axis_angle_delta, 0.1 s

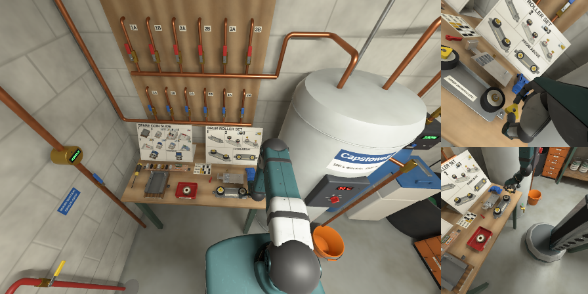R 516 -69 68, 0 0 -100, 98 -18 0, 12, tips 17 28 107, 19 65 108, 6 44 64. Camera 18 166 1105, 66 -6 -75, -9 -100 0

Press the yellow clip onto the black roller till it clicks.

position: 2.0 2.9 -0.1; rotation: 0.00 0.00 1.00 3.5; gripper: 0.0; thumb: 0.1 0.7 -0.4; index: 0.1 -0.9 -0.4; middle: 0.0 0.1 -0.2
